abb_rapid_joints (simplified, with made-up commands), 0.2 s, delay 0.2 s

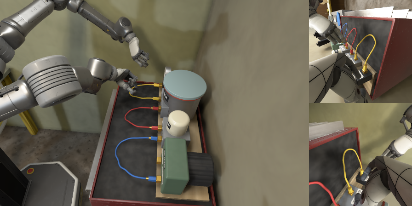R joints 117 19 -115 101 40 -47 42, 668 170 114, 75 -29 -59, 21 96 -21, 22, tips 15 24 122, 17 78 124, 7 47 80, -11 43 71. L joints 101 79 -129 86 11 31 8, 751 389 126, 81 -3 -59, 18 96 20, 15, tips 16 -28 122, 17 -73 124, 6 -46 80, -11 -43 71. Torso joints 734. Base. Camera 602 -544 759, 16 68 -71, 99 -13 10
T_ROB_R: MoveAbsJ [117.2,18.9,-114.9,101.0,39.6,-46.6,42.4], v10, fine, tool0;
T_ROB_R: g_MoveTo 22.2;
T_ROB_R: Set_thumb [15.3,23.8,122.1];
T_ROB_R: Set_index [16.9,77.7,123.8];
T_ROB_R: Set_middle [7.0,46.6,80.1];
T_ROB_R: Set_ring [-10.9,43.5,71.0];
T_ROB_L: MoveAbsJ [100.6,79.1,-128.6,85.5,10.6,31.5,7.9], v10, fine, tool0;
T_ROB_L: g_MoveTo 15.4;
T_ROB_L: Set_thumb [16.0,-28.4,122.2];
T_ROB_L: Set_index [17.4,-73.5,123.8];
T_ROB_L: Set_middle [6.5,-46.4,79.8];
T_ROB_L: Set_ring [-10.9,-43.5,71.1];
Set_torso [734.1];
Set_base [0.0,0.0,0.0];

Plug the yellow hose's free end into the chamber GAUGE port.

Stop;
